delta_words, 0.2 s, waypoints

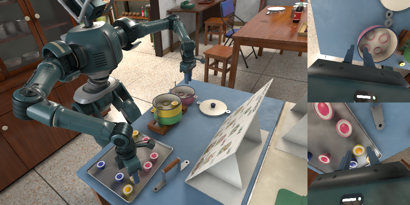R -144 625 438, 0 100 0, 46 0 -89, 47. L 143 576 1022, -1 100 -1, -60 -1 -80, 27. Base. Camera 667, -6 57 82, 99 11 0

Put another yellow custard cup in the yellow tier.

R down 8 away 1 tipaway 0 L right 0 B500500500
